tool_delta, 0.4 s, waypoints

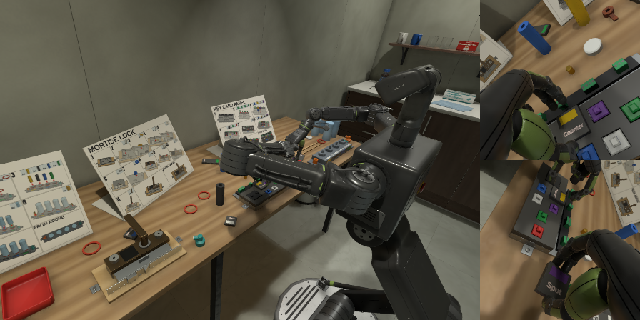R 303 600 1107, 1 100 0, -83 1 -56, 39, tips 16 20 124, 24 74 125, 7 74 125, -10 43 56, -22 41 51. L 137 631 932, 4 100 3, 69 0 -72, 49, tips 15 -15 124, 24 -79 125, 6 -79 125, -10 -41 64, -22 -39 58. Base. Camera 703, 3 50 87, 100 -7 0

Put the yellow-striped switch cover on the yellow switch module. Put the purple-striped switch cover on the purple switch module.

R516568496499500555486t500522495i498491498m499489497r500500500l501500500 L459524439500498500501t500500500i500500500m500500500r500501502l500500502 B500500500
